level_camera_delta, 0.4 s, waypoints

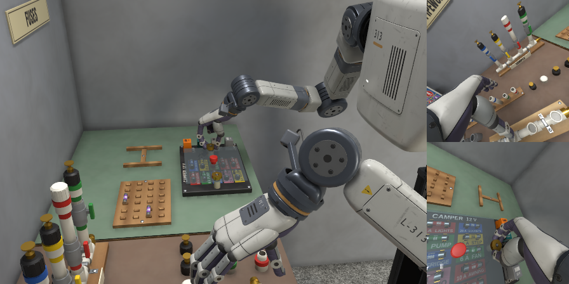R -9 569 1089, 0 100 0, -88 0 47, 18, tips 11 31 124, 24 63 125, 7 65 125, -10 42 56, -22 42 51. L 38 426 415, 0 100 -1, 99 0 12, 96, tips 15 12 123, 21 -106 124, 4 -106 125, -13 -107 122, -28 -104 102. Base. Camera 629, 0 46 89, 100 0 0

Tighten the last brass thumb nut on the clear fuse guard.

R500500502500513500505t500496500i501504500m500504500r500499500l501499501 L500500501501500500500 B500500500
